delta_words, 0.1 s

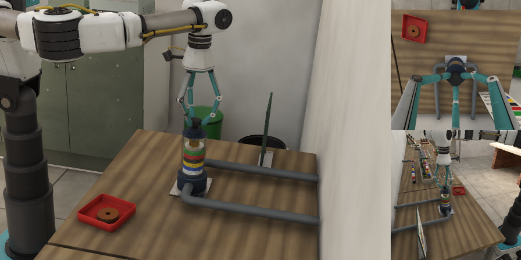R 28 530 1225, 0 100 0, 67 0 74, 27, tips 0 -20 199, 16 10 199, -18 10 199. Base. Camera 739, 2 41 91, 100 -5 0

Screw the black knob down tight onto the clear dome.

R up 1 tipaway 0 close 15t500516495i481492493m519483492 B500500500
